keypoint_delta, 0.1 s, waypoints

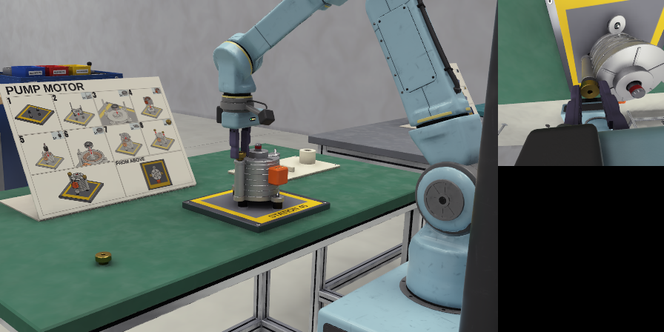R -21 244 1178, 0 100 -1, 60 0 80, 24. Camera 382, 1 23 97, 100 -2 0

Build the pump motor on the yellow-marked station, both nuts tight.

R495500506491500527507500475
